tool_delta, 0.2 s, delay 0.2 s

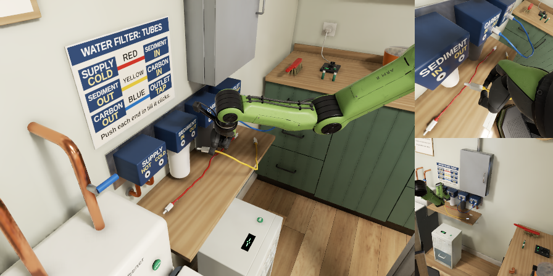R 13 547 701, -31 93 -17, 33 27 90, 0, tips 17 36 106, 19 54 108, 7 45 63, -10 43 55. Base. Camera 701, 0 57 82, 100 1 0

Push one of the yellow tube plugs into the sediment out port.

R516520484493500524500t502510495i502491496m500500500r500500500 B500500500
